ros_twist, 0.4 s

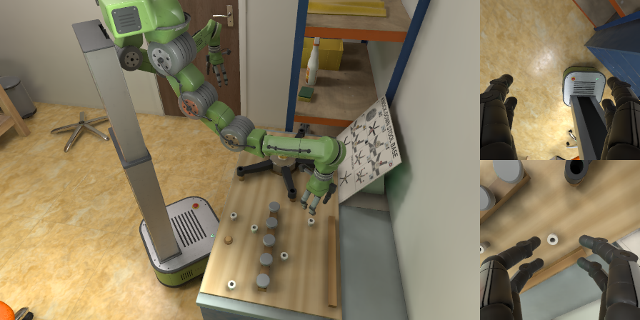R 374 -625 117, -1 2 -100, 96 27 0, 53, tips 18 -34 146, 18 34 146, -18 34 147, -18 -33 146. L 427 274 164, 0 0 -100, 0 -100 0, 126, tips 18 74 147, 18 -74 147, -18 -74 147, -18 74 147. Base. Camera -169 -1098 991, 33 64 -70, 88 -48 -2

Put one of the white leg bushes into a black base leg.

right_twist: {linear: {x: -0.018, y: -0.062, z: -0.101}, angular: {x: 0.00, y: 0.00, z: 0.00}}
right_gripper: {position: 0.053}
right_thumb: {thumb_x: 0.000, thumb_y: 0.000, thumb_z: 0.000}
right_index: {index_x: 0.000, index_y: 0.000, index_z: 0.000}
right_middle: {middle_x: 0.000, middle_y: 0.000, middle_z: 0.000}
right_ring: {ring_x: 0.000, ring_y: 0.000, ring_z: 0.000}
left_twist: {linear: {x: 0.000, y: -0.001, z: 0.000}, angular: {x: 0.00, y: 0.00, z: 0.00}}
left_gripper: {position: 0.126}
left_thumb: {thumb_x: 0.000, thumb_y: 0.000, thumb_z: 0.000}
left_index: {index_x: 0.000, index_y: 0.000, index_z: 0.000}
left_middle: {middle_x: 0.000, middle_y: 0.000, middle_z: 0.000}
left_ring: {ring_x: 0.000, ring_y: 0.000, ring_z: 0.000}
cmd_vel: {linear: {x: 0.000, y: 0.000}, angular: {z: 0.000}}
